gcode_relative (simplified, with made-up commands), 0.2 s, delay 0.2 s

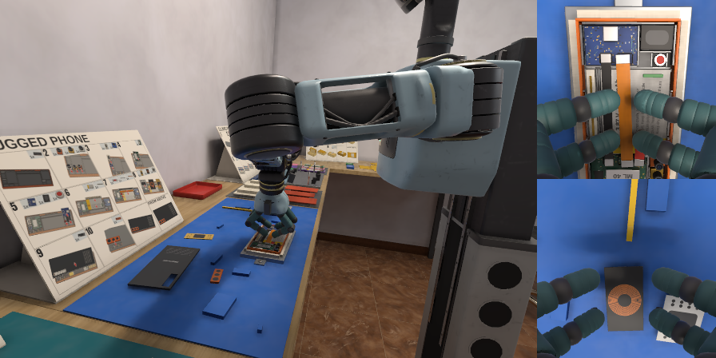R 427 -235 39, 26 3 -96, 11 -99 0, 35, tips 19 -26 110, 19 25 110, -19 26 110, -19 -26 110. L 369 -10 22, -1 -25 -97, -100 2 0, 9, tips 19 13 109, 19 -12 109, -19 -13 109, -19 13 109. Base. Camera 238 708 326, 20 -96 -21, -97 -21 6

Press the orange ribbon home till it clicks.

T1 G91 G1 X0.0 Y0.0 Z0.0 A0.0 B0.0 C0.0 S35.2
T2 G91 G1 X0.0 Y0.0 Z0.0 A0.0 B0.0 C0.0 S9.1
